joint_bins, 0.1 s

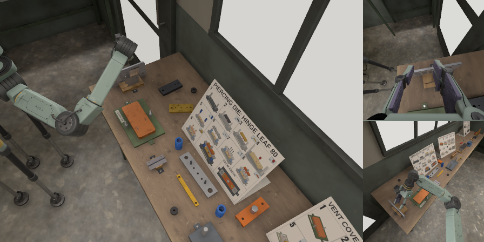R joints 37 85 -60 94 -58 98 -41, 664 181 1012, -31 56 -77, 93 36 -12, 46. Torso joints 619. Base. Camera 921 -778 1892, 3 57 -82, 100 -2 3

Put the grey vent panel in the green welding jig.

122 122 130 108 131 131 109 97 128 128 128 128
